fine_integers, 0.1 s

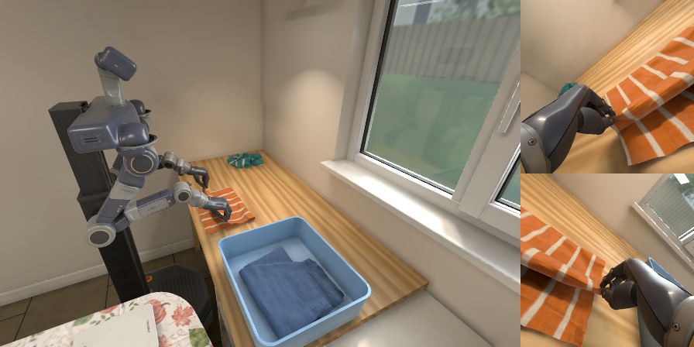R 345 -199 872, 21 0 -98, 98 0 21, 0, tips 17 45 122, 23 57 125, 4 52 123, -13 51 122, -27 52 109. L 336 110 870, 21 0 -98, -98 0 -21, 0, tips 17 -41 124, 23 -52 126, 3 -45 124, -13 -47 122, -27 -49 109. Base. Camera 139 -1055 1542, 37 81 -46, 91 -41 0
34534,-19902,87158,21129,21112,2239,0,1682,4543,12153,2336,5743,12545,363,5234,12332,-1280,5098,12169,-2716,5213,10934,33610,11050,86984,-21134,21063,-2209,0,1703,-4136,12440,2299,-5212,12625,304,-4515,12436,-1279,-4732,12189,-2716,-4927,10941,0,0,0

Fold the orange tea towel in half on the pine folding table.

34687,-19930,87394,21128,21110,2241,0,1833,6603,11085,2034,4058,11832,410,4826,12117,-1281,5093,12171,-2706,5211,10935,33788,11073,87228,-21132,21061,-2213,0,1919,-7111,10945,1944,-3333,11782,488,-3835,12051,-1279,-4729,12191,-2708,-4924,10941,6,21,3
